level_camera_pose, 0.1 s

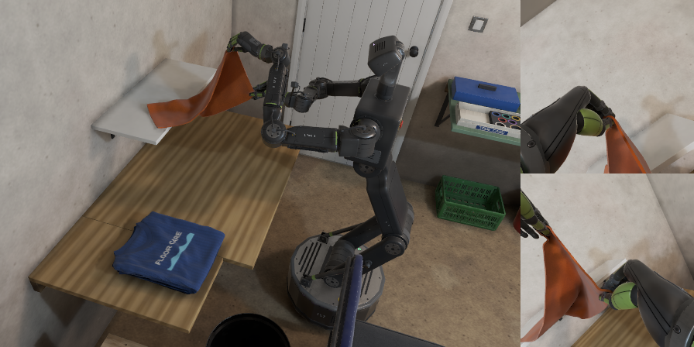R 31 934 1621, -96 21 -16, -22 -26 94, 0, tips 16 40 125, 21 51 126, 4 47 125, -13 47 122, -28 49 109. L -57 740 1626, -71 58 40, 50 82 -29, 0, tips 14 -42 124, 22 -52 126, 3 -49 126, -13 -47 122, -27 -49 109. Base. Camera 1327, 5 65 76, 100 -7 0
R508733655404521484478474594000t500500500i500500500m500500500r500500500l500500500 L486685657429558540550582471000t500500500i500500500m500500500r500500500l500500500 B500500500

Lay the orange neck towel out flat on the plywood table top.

R508733656404522484478473594000t506545470i497473486m502487492 Lt508458473i496528485m502514492
